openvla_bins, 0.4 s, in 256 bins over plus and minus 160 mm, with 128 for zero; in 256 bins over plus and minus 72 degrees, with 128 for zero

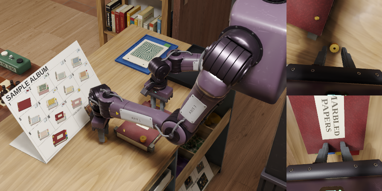R 60 53 1704, 0 76 65, -83 -37 43, 30. L -154 155 1610, 0 76 65, -25 63 -73, 36. Base. Camera 1204, 0 -76 -65

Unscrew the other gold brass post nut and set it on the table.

128 128 128 128 128 128 70 129 121 122 128 194 185 83 128 128 128
